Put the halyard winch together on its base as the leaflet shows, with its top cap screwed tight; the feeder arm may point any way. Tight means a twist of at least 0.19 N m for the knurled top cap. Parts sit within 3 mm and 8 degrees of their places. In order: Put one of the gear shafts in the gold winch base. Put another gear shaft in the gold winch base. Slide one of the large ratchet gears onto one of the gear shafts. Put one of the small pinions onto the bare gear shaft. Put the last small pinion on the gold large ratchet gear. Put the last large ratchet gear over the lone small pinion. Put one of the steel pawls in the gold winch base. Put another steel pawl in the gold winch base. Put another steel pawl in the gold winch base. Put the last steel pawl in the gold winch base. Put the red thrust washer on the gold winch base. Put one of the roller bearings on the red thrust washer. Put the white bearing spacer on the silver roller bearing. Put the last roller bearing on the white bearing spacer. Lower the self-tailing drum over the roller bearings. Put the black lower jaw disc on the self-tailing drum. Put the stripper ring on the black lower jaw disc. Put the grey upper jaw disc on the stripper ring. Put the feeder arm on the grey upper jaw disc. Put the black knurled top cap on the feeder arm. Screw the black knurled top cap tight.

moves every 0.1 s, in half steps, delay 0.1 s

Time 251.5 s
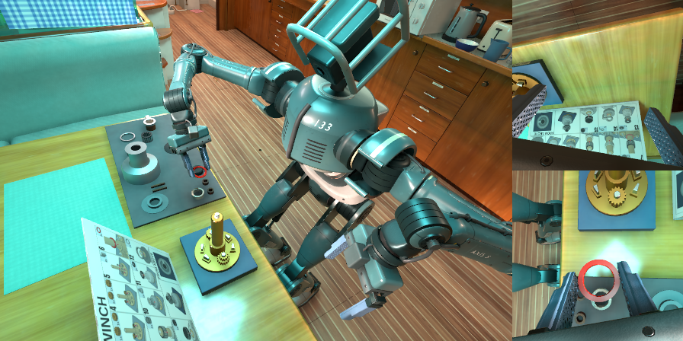C543 R473651402529590466424500435044e452603498 L552634316466594498507500400110e641610321

R545468376488538493500
R544470378487538495500
R544472382487538495500e505462403
R540478394488534498500
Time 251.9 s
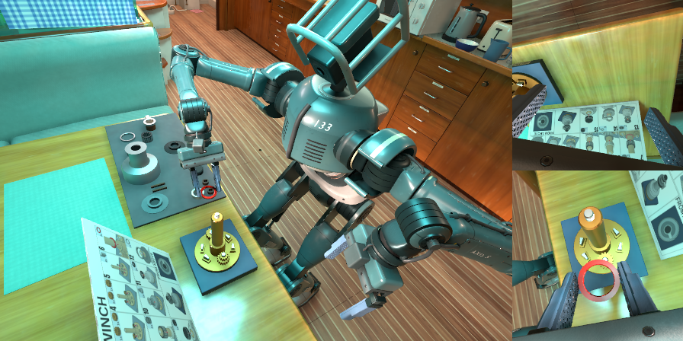C543 R483644376522585453409501459044e450597477 L552634316466594498507500400110e640610321

R528488420489526499500
R516498450492516498500
R504500475496508500500
hold
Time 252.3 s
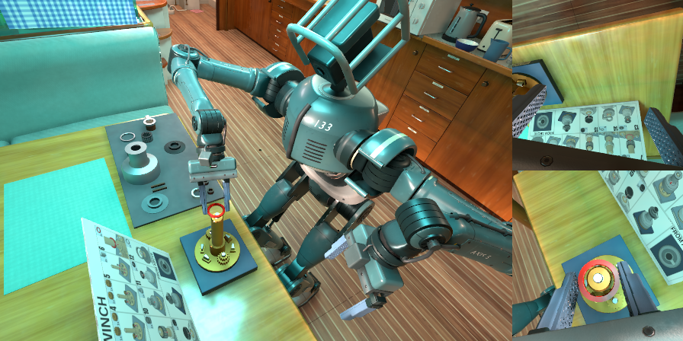C543 R489642361515582445403500475044e452591461 L552634316466594498507501400110e640610321

hold
hold
R500502500
R500506500
R500510500
